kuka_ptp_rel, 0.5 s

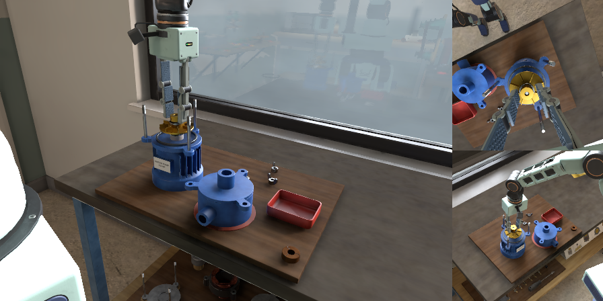R joints -25 38 13 94 -11 49 37, 467 308 191, 0 0 -100, -10 100 0, 38. Torso joints 438. Base. Camera 58 -273 423, 64 64 -42, 72 -69 4

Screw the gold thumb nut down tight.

PTP_REL {A1 10.76, A2 2.56, A3 15.36, A4 0.46, A5 -13.18, A6 1.84, A7 -54.72}
